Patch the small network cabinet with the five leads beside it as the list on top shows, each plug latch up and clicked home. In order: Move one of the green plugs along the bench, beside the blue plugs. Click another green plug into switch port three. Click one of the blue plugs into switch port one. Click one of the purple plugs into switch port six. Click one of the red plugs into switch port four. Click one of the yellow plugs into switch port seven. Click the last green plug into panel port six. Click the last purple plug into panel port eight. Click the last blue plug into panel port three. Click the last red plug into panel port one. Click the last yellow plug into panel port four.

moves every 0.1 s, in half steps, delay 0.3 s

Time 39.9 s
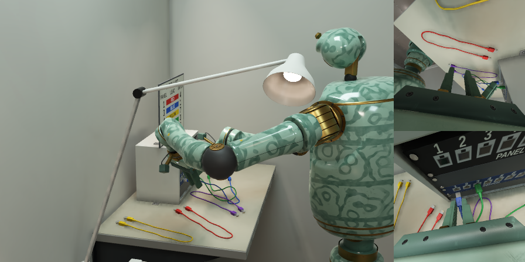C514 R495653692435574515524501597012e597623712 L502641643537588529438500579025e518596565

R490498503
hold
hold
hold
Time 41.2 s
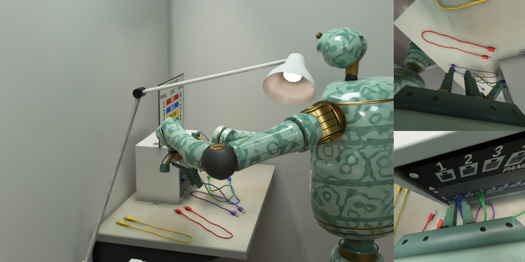C514 R490653693436575515524501597013e593618709 L502641643537588529438500579025e518596565

hold
R481498506
hold
R486498504
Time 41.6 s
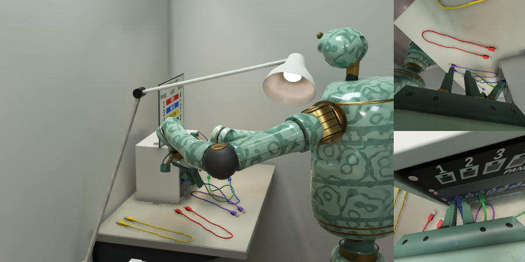C514 R490653693437576515524501597013e592617709 L503641643537588529438500579025e518596565

R493498502
R500498500
R504498499
hold
hold
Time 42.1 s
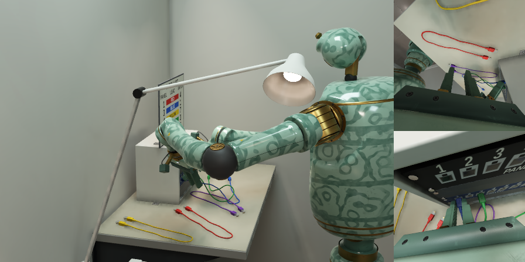C514 R490653693435575515524501597013e593619710 L502641643537588529438500579025e518596565

R505498497500500500510
R505498497500500500504
hold
hold
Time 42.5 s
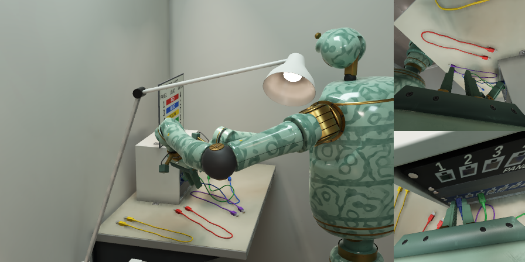C514 R490653693434574515524501597023e594619710 L502641643537588529438500579025e518596565

hold
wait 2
R502492501
R504482499
R514472496501502498500
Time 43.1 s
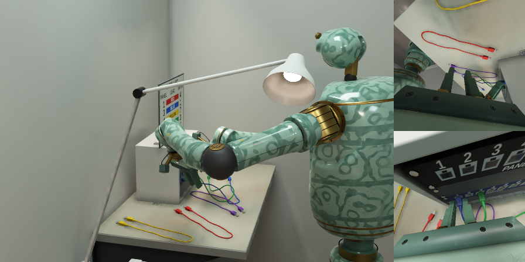C514 R491653692434574515524501597017e594620710 L502641643537588529438500579025e518596565

R525466494499506497500
R541466491497516490500
R553472488495528484500e500504481
R561486487491540478500e490492480
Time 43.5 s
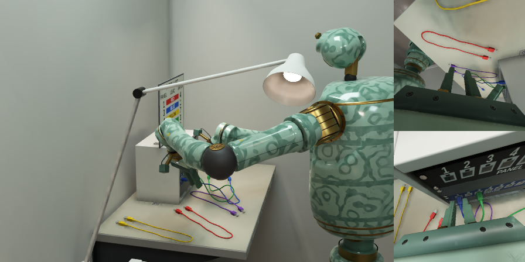C514 R494648692435575516526501597017e595620711 L502641643537588529438500579025e518596565

R566500486486550472500e484482478
R566506485482556471500e485480476
R569510483480558472500e488484479
R568510481477558475500e491488489
